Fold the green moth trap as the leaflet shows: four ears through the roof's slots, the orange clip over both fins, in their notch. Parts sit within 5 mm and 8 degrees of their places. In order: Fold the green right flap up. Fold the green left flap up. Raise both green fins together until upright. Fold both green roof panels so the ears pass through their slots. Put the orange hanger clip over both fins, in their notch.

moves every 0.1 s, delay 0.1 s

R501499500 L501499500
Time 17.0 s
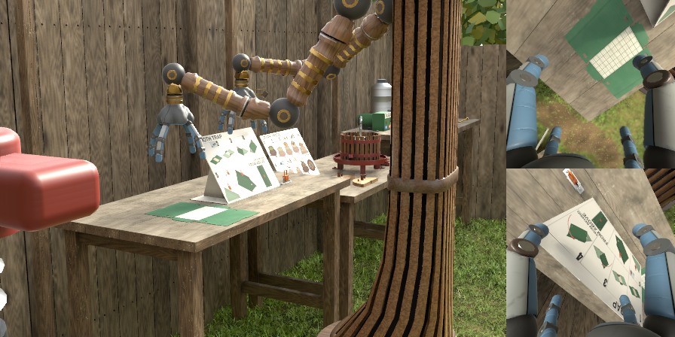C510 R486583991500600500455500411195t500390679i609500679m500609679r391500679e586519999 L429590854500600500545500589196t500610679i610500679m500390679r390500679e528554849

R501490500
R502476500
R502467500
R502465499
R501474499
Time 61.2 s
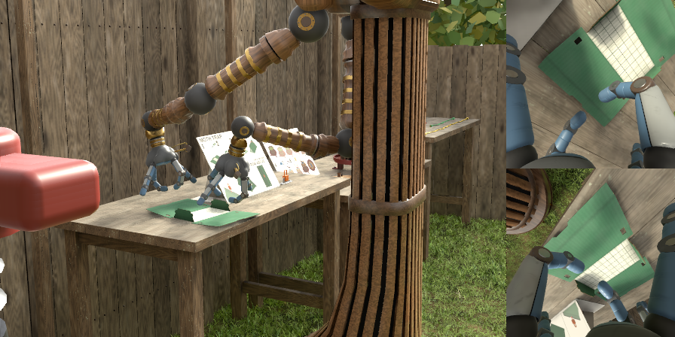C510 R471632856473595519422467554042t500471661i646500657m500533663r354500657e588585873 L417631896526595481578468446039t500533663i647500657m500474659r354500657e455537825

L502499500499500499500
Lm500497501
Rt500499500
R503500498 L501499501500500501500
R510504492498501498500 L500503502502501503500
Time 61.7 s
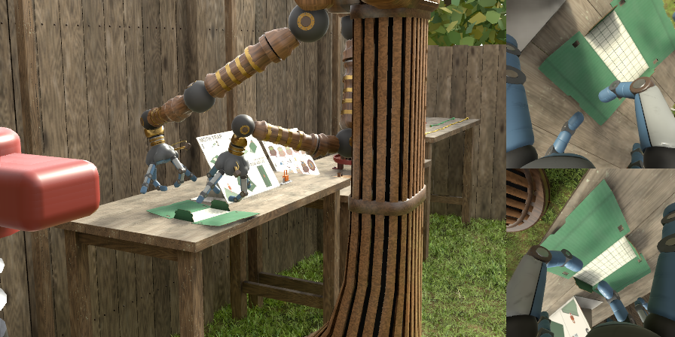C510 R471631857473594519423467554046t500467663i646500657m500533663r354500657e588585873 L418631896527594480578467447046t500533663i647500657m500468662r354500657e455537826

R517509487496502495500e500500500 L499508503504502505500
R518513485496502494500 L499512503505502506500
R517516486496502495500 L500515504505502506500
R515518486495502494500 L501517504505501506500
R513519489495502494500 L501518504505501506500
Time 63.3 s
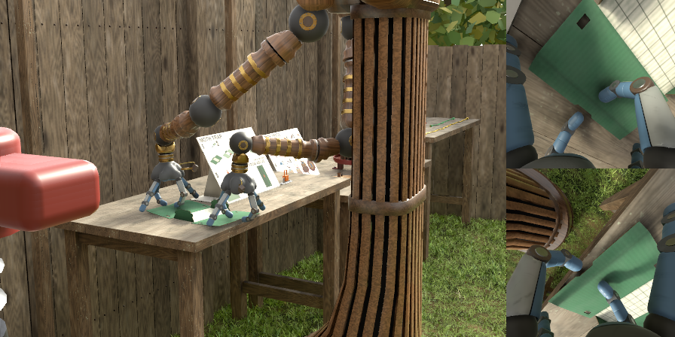C510 R483650845493600505423492563046t500467663i646500657m500533663r354500657e588585870 L416650899506600495578492438046t500533663i647500657m500467662r354500657e460548815

R495499506 L508499495
R495499506 L508499495e499500494
R496498504 L506498496
R498495503 L504495497
R500492502501500501500 L504493499499500499500
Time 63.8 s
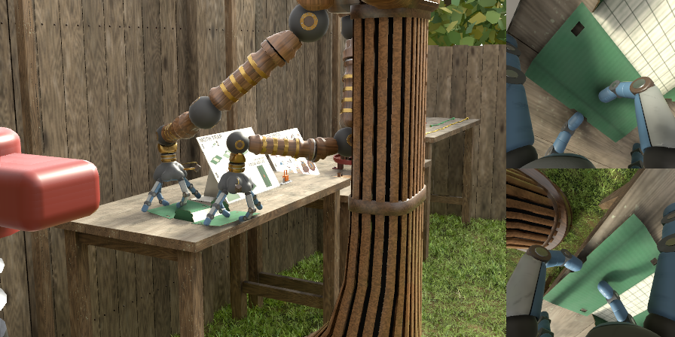C510 R480649847494600505423492563047t500466663i646500657m500533663r354500657e586584868 L419649896506600495578492438047t500533663i647500657m500466663r354500657e460549811

R500490502t500501500 L503491499m500501500
R500489502501500501500 L503490499499500499500
R500493502 L502493499
Rt500502499 Lm500503499
R501499501
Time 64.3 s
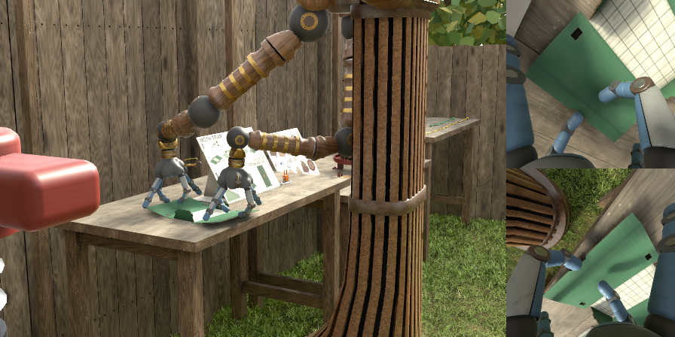C510 R479646848492600506423490563047t500466664i646500657m500533663r354500657e586584868 L420646896507600494578490438048t500533663i647500657m500465664r354500657e459549810

Rt500503499
R501498501500500501500 L502498499499500499500m500504498
R500493501503500504500t500503498 L503492499497500496500m500505498
R499488503506500507500e504504510 L504487499495500494500
R498484503506500508500 L505484498494500493500m499506497
R497483505506500507500t500504498 L506482497493500493500
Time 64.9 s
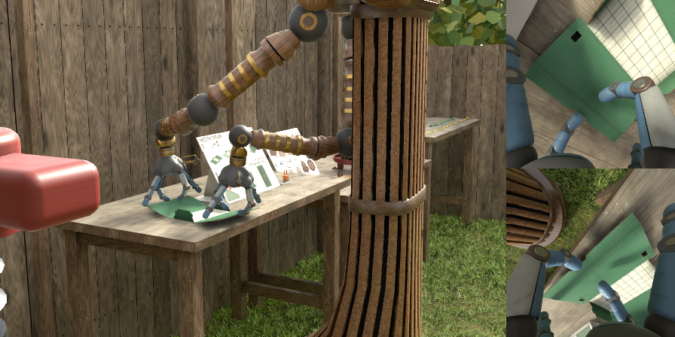C510 R479642848486598512424482562048t500466664i646500657m500533663r354500657e588585871 L420642895514598489577482438049t500533663i647500657m500465664r354500657e458545815

R496482506505499506500 L507481496494499494500m500507497
R494481507505499505500 L509482495495499495500m500507497
R492481508505498504500t500505498 L511481493495498495500m500508497
R490480509505497504500 L513481491495497495500
R488481511505497504500e494499497 L515482490495496496500m500507498e496496496
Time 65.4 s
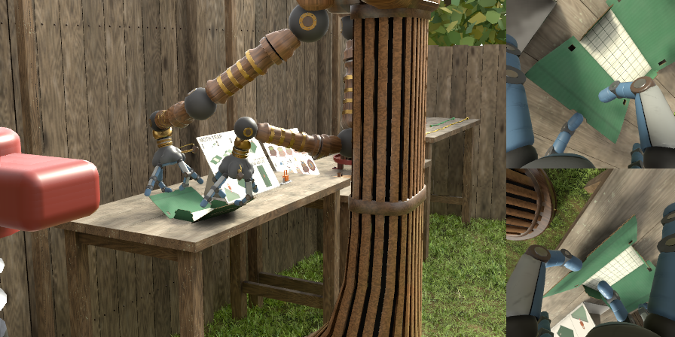C510 R475632851476595519424469557046t500467662i646500657m500533663r354500657e589585871 L424631893524595481576470443046t500533663i647500657m500467662r354500657e456542816

R488483511504497504500 L515484490495496497500
R492490508503498502500 L511491494m500503500
Rt500500501 L506497498m500501501
Rt500499502 Lm501499502
R501500501500500501500t500498502 Lm501498502
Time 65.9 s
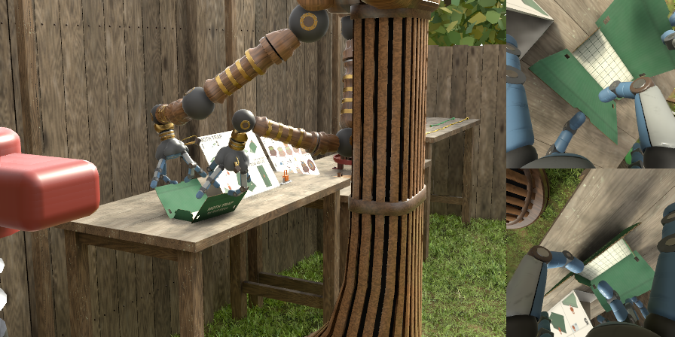C510 R471626854472593523423464553043t500470661i646500657m500533663r354500657e587584869 L428625890527594478577465447042t500533663i647500657m500472660r354500657e455542814

Rt500498502 Lm501497503
R498498504501499501500t500498502 L505498498498499499500m501497503
R492493507503498502500 L511493494497497497500m501497503
R488490511505497504500t500499502 L516490491495496496500m501497502e499499498
R485489513507496505500 L518489488493496495500e495493498
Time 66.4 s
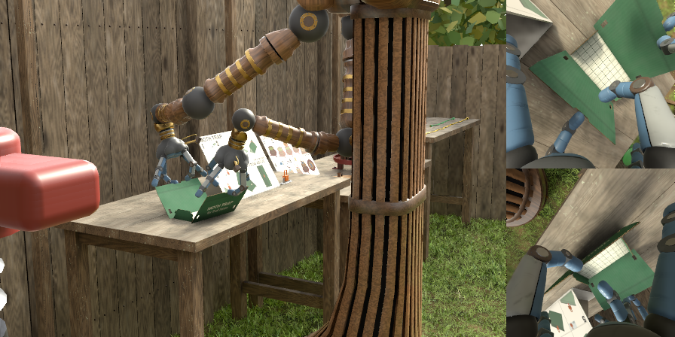C510 R468623856470592525423461550046t500468663i646500657m500533663r354500657e586584869 L431623888531592476578461451045t500533663i647500657m500468663r354500657e454542812

R484490513508495506500 L518489488492496494500e493489501
R485491513508495507500 L518491489492496494500e493488503
R486495511509495508500 L518496489491495493500e495489508
R487501510512496509500 L517501490490495493500m499500500e497490513
R489506510513497511500 L515506491490496492500m499501500e499491518
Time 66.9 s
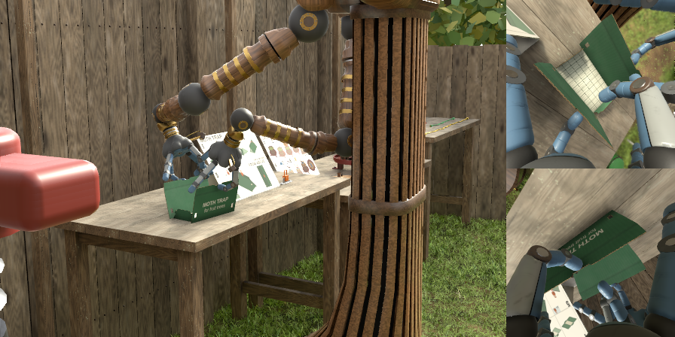C510 R459619863457583535425445536047t500467664i646500657m500533663r354500657e586585872 L440619881543584465576446464047t500533663i647500657m501466664r354500657e451536813

R491508508512497513500 L513509492491498491500e502493522
R493509508511498513500 L511509492492499492500m499501499e503494522
R493509508510500513500 L512509492493500492500e504495522
R492508508509500511500 L512508491494500493500e504497518
R491505508507499509500 L511506491496500495500m500499501e503499512
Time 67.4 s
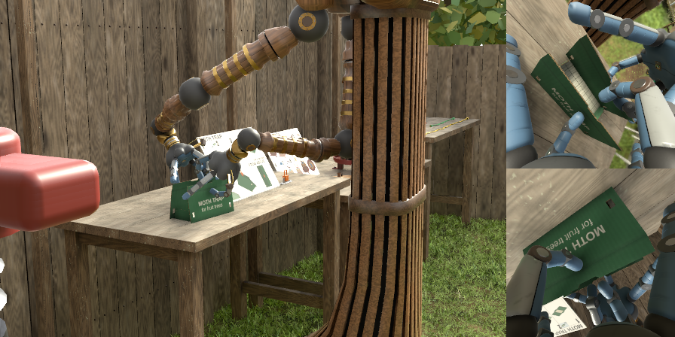C510 R453623867439562550439424521046t500467664i646500657m500533663r354500657e588587880 L447624877556570455567430475045t500533663i647500657m499468662r354500657e452534823

R491503508504499506500 L510504492497500497500m501499501e502500506
R492501508502500503500t500499500 L510504493
R493501508 L509504493e498499497
R494501507 L509503494e497496496
R494502508t500500501 L510503494500500499500m500499502e498498496
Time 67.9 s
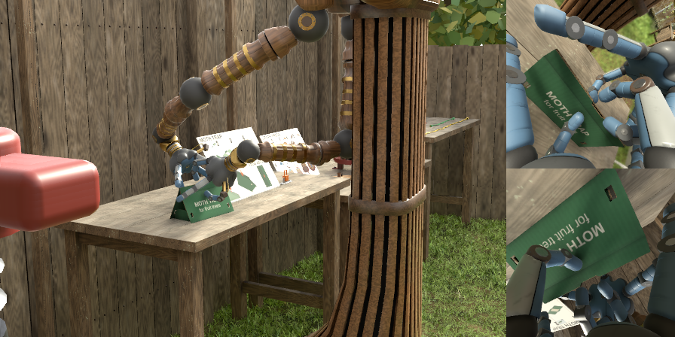C510 R448625871435555553444419516047t500466663i646500657m500533663r354500657e587587880 L451626873558566453565427478046t500533663i647500657m501467661r354500657e451533821

R493502509t500501502 L511503493e498499496
R494501508 L509502494m500500503e499499497
hold
hold
Rt500501503 Lm499503504
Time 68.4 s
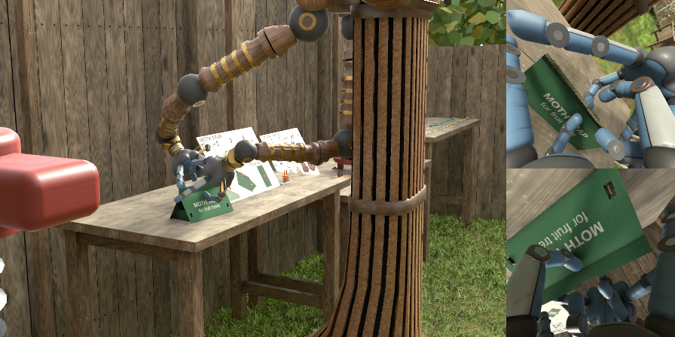C510 R446625872435556552444419517046t500467662i646500657m500533663r354500657e587587878 L453627872558567453565428477049t500533663i647500657m500465661r354500657e450531820

hold
Rt500501503 Lm499504505
Rt500501503
Rt500501503
Rt500501503 Lm499504504
R499500506 L507503497
R502500503 L504503500
R504501502 L502503501m499503503
R504501501 L501502501
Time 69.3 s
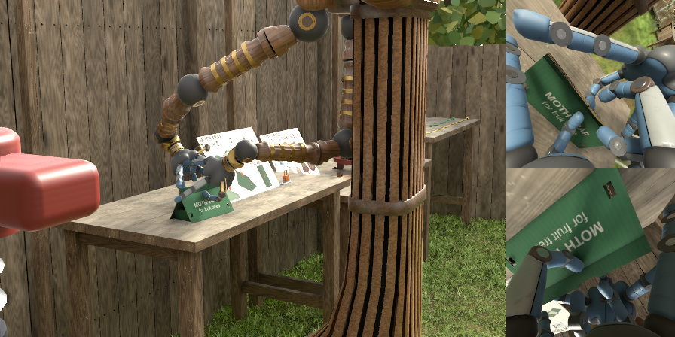C510 R447625871435555552444419517043t500470662i646500657m500533663r354500657e587587879 L452627872558567453565427477044t500533663i647500657m499469664r354500657e450531822

R504500500t500498503 L500501502m500499502
R504500499t500497503 L500500502m500497502
R505500499t500496503 L499499503m501496502
R506501498t500495502 L497499504m501495501
R505500498 L497499503
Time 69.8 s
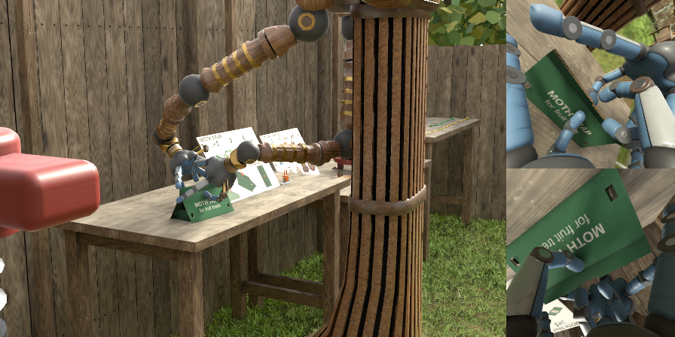C510 R449625870435555553445418516044t500469665i646500657m500533663r354500657e588587881 L451627873559566453564427478044t500533663i647500657m499469665r354500657e451532825

Rt500498500 L500499502m500498499
R502499499t500501498 Lm500500498
hold
Rt500501498
hold
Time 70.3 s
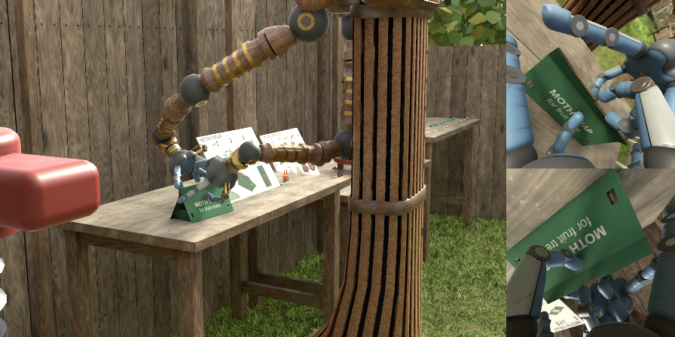C510 R449626870435555553445418516046t500467663i646500657m500533663r354500657e588587881 L450627874559566453564427478046t500533663i647500657m500467663r354500657e451531826

R503498500 L500497501
R509489495499500499500 L495488505501500501500
R516479490497500497500 L488477509502500502500
R521472490493501495500 L480470510505502504500
R526471493489503492500 L474468508509504505500e484475490
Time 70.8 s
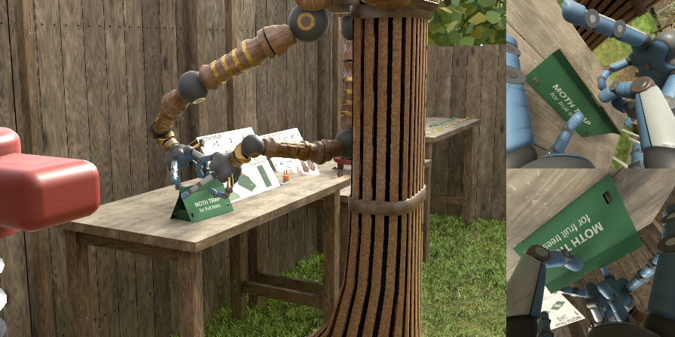C510 R455618866437560550441422520046t500467663i646500657m500533663r354500657e589588883 L444619877556569455566430474046t500533663i647500657m500467663r354500657e448526824

R530476498487505490500e500501505 L468470502512505507500e481472478
R534482503486505490500e500502512 L464474494514505509500e481475468
R539488514487505490500e502503528 L461478484514505510500e483478458
R544492524488504489500 L460482476513504511500e486481451
R545495533490504490500 L462485470512503511500e489484448
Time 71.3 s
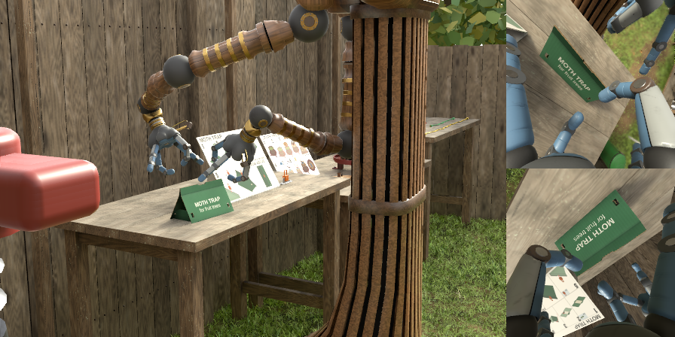C510 R475610870453581537431441541046t500467663i646500657m500533663r354500657e590589898 L423607872538587469573451453046t500533663i647500657m500467663r354500657e439513804

R543496537491504491500 L464487466511503511500e493487447
R540496539492504492500e505494560 L466488462510503511500e498488446
R538497541493503492500e511491555 L468490460510503511500e501490446
R536498543493502492500e517490551 L469491459509502511500e505492447
R534498544493501492500e521488546 L470492458509501510500e508494449
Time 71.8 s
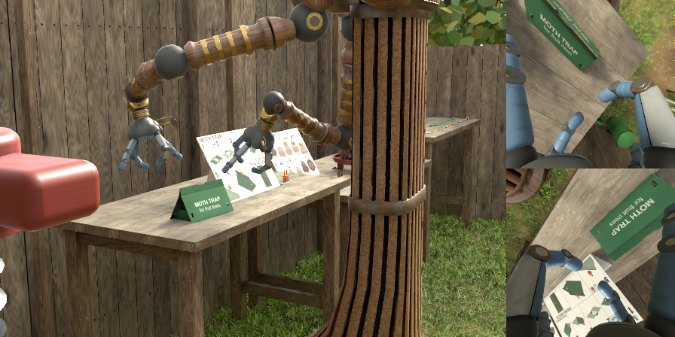C510 R495609891466590526426457552046t500467663i646500657m500533663r354500657e594586934 L404602851518597485578477442046t500533663i647500657m500467663r354500657e439506772

R531498547494500492500e525486540 L471492458508501509500e511495451
R528498550494499492500 L471493457508501509500e512496456
R525499551495498491500 L472494457507501508500e514497459
R523500552495496491500 L473494456505501507500e514497464
R521501552495494492500 L475493455503501505500e512497471
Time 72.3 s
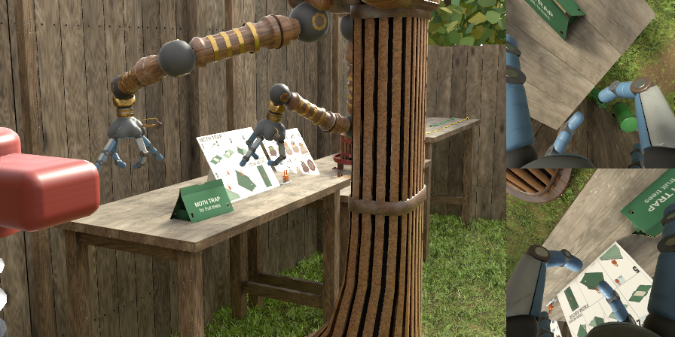C510 R509608917479597515419474552046t500467663i646500657m500533663r354500657e609577955 L387599827502600498578497438046t500533663i647500657m500467663r354500657e447504747

R520501552495493492500 L476493454e510497478
R519502552496493492500 L477493454501500501500e508495482
R518502552496492493500 L477492454e507494485
R518503552496492494500 L478492453e506494487
R517503552497492494500 L480493452e505495489
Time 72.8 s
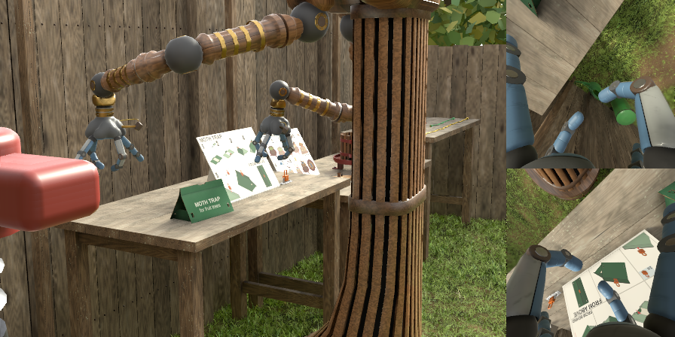C510 R519610945491599505409490540046t500467663i646500657m500533663r354500657e623566968 L374595802500600501578500437046t500533663i647500657m500467663r354500657e453501736

R517504552498492495500 L481493452e505496490
R516504552498493496500 L482492452e505497491
R516505552498494496500 L483493452e505497492
R516505551499495497500 L484493452e503496494
R516506551500497498500e511480516 L486493456
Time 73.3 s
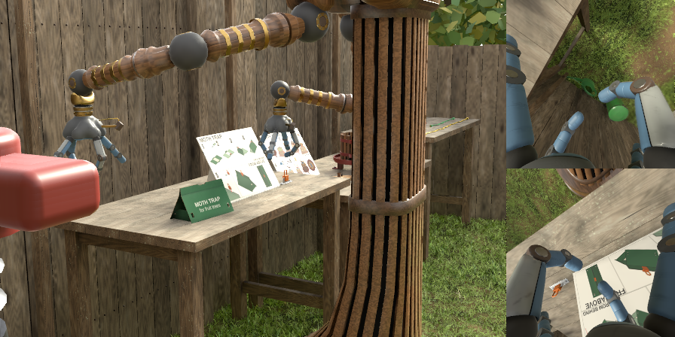C510 R527612973499600500404499528046t500467663i646500657m500533663r354500657e631555977 L364592775500600501578500437046t500533663i647500657m500467663r354500657e456498729

R515507551500498499500e511470524 L489494461
R515509552e510471522 L492495468
R514512551e507482512 L494495475
R512515550m500499500e502491506 L498497486
R510517549e498493506 L500498495
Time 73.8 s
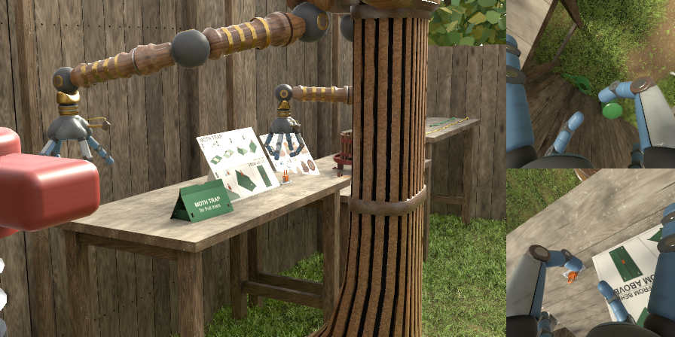C510 R533619999500600499404500526046t500467663i646500657m500533663r354500657e636544986 L360590759500600501578500438046t500533663i647500657m500467663r354500657e458497727

R508518545
R505518540
R502517535
R501515530
R500513525
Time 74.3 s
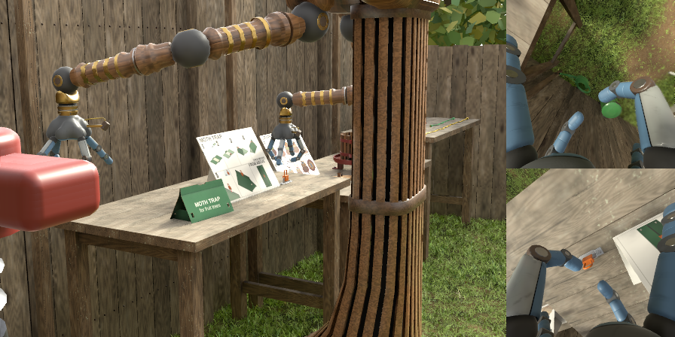C510 R535628999500600499404500526045t500467663i646500657m500532663r354500657e632542989 L360590759500600500578500438046t500533663i647500657m500467663r354500657e458497727

R500511521
R500507512
hold
hold
hold
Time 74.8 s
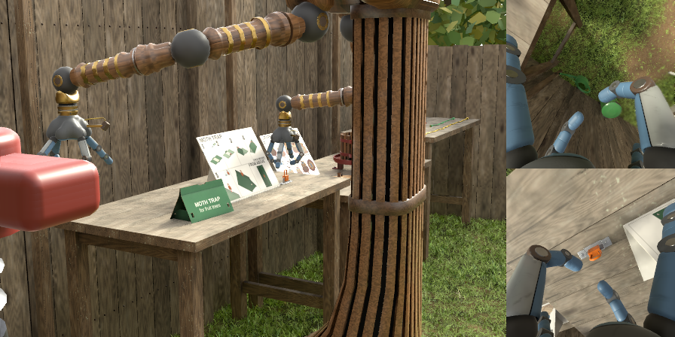C510 R534631999500600500404500526045t500467663i646500657m500532663r354500657e629542990 L360590759500600500578500438046t500533663i647500657m500467663r354500657e458497727

hold
hold
R501500499
hold
R501500499
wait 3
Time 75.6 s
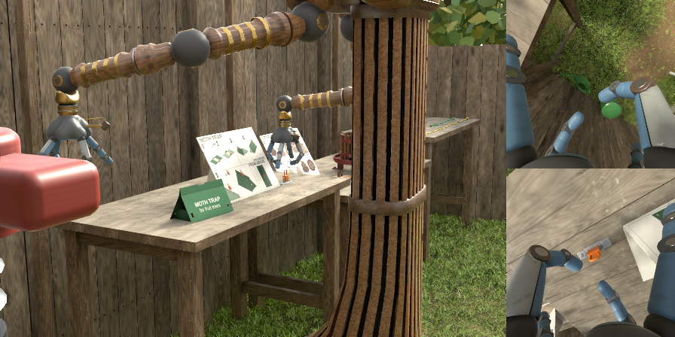C510 R534632999500600500404500526045t500467663i646500657m500532663r354500657e630542989 L360590759500600500578500438046t500533663i647500657m500467663r354500657e458497727

R501508494t500504500m500494500
R502517489t500510500m500489500
R502521489t500510500m500495500e496508495
R502521492t500505500m500494500e495506497
R501521494t500501499m500497498
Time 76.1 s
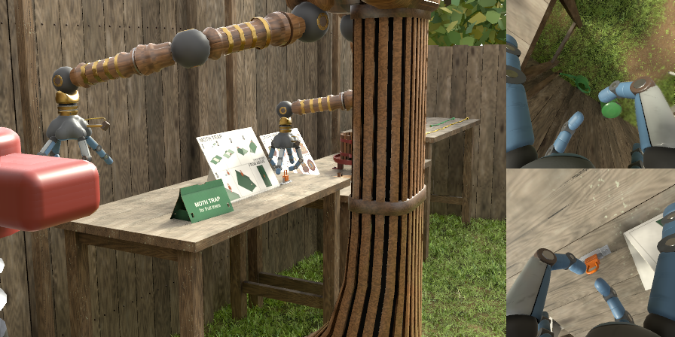C510 R535640999500600500404500527027t500477663i646500657m500525663r354500657e629546987 L360590759500600500578500438046t500533663i647500657m500467663r354500657e458497727

R501519496t500503497i495500504m500491495r503500503
R501515498t500501500i500500501m500498499r501500500
R501512499t500503499i497500503m500496498r502500502
R501507499t500505497i493500505m500494496r507500505
R501502500t500499501i502500498m500503502r498500499
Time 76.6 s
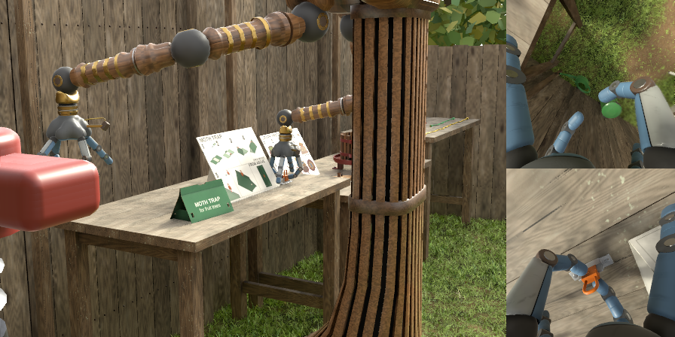C510 R534648999500600500404500526016t500481660i641500661m500517659r357500660e628549985 L360590759500600500578500438046t500533663i647500657m500467663r354500657e458497727

hold
Rt500497503m500506504
Rt500501501m500499502
Rt500504501m500496501
Rt500505500m500495500
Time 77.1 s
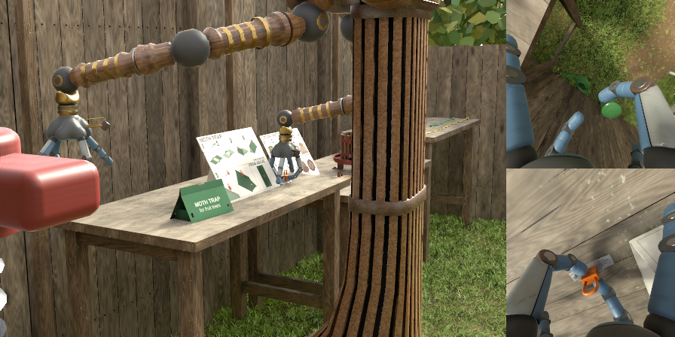C510 R534648999500600500404500526019t500480663i646500657m500520663r354500658e628549985 L360590759500600500578500438046t500533663i647500657m500467663r354500657e458497727

Rt500505500m500494500
Rt500505500m500495500
Rt500501500m500499499
Rt500500499i498500502m500499498r502500502
Ri497500503r503500503
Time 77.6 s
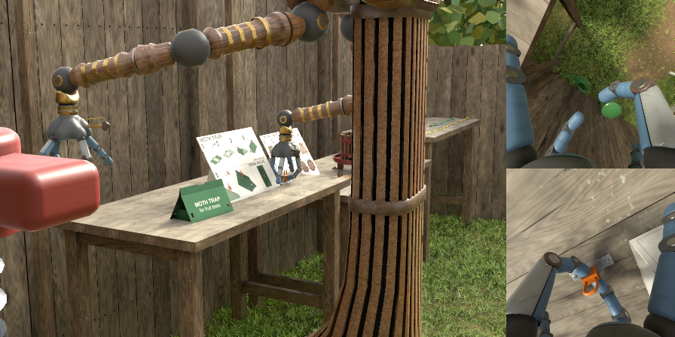C510 R535648999500600500404500527013t500484664i646500658m500517664r355500658e628549985 L360590759500600500578500438046t500533663i647500657m500467663r354500657e458497727

Ri496500504r504500503
Rr502500501
hold
R501499500i500500499r501500501
R501496500
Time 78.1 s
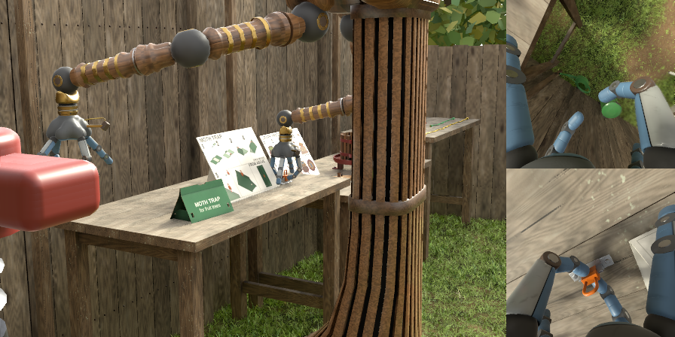C510 R534648999500600500404500527013t500483663i641500662m500516663r358500661e628549985 L360590759500600500578500438046t500533663i647500657m500467663r354500657e458497727

R501491500i499500500
R501484500
R502478499
R504475493t500501499i499500501
R507474486
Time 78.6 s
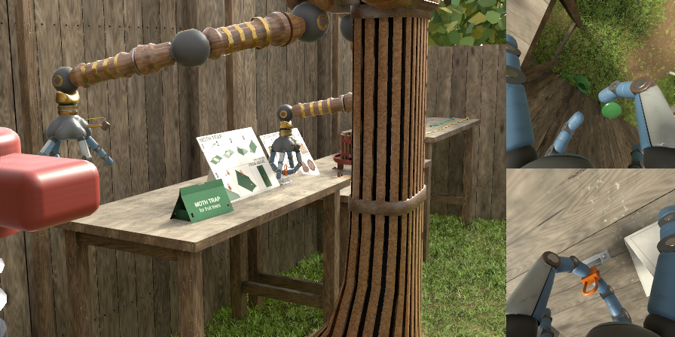C510 R535639999500600500404500526013t500483663i641500661m500516663r359500662e631546986 L360590759500600500578500438046t500533663i647500657m500467663r354500657e458497727

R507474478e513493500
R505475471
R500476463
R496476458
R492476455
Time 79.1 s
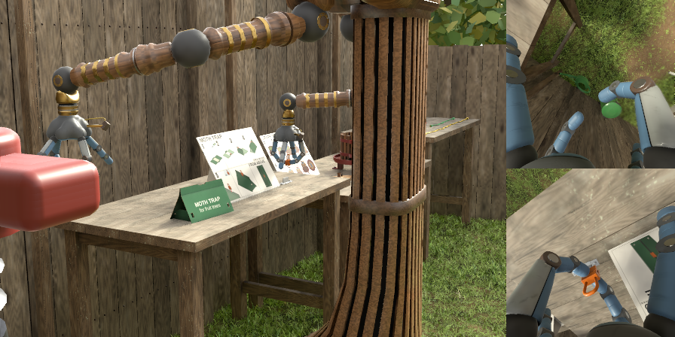C510 R536625999499600501404499527013t500484663i640500662m500516663r359500662e639545983 L360590759500600500578500438046t500533663i647500657m500467663r354500657e458497727

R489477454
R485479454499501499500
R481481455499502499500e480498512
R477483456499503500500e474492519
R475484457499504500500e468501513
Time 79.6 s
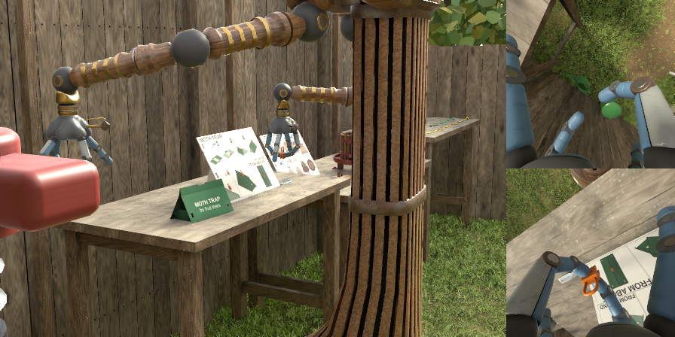C510 R527613980500600501404500530013t500484663i640500662m500516663r359500662e632545986 L360590759500600500578500438046t500533663i647500657m500467663r354500657e458497727

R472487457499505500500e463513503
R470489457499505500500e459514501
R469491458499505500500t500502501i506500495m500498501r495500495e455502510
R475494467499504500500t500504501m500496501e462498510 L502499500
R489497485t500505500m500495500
